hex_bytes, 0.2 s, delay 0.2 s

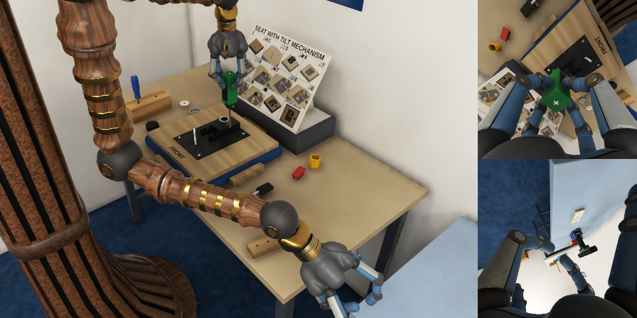R 265 830 509, 68 67 -31, 68 -73 -7, 21, tips 0 -20 163, 146 0 158, 0 20 163, -143 0 161. L -44 659 1241, 0 100 -1, -74 0 -67, 35, tips 0 26 178, 28 1 179, 2 -28 179, -27 -1 178. Base. Camera 1772, -1 62 78, 100 2 0

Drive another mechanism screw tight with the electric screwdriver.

800800800800800800E3B8008008008008008008008008008008008008007338BF7F5803837E5C800800800800800800800800800800800800800800800
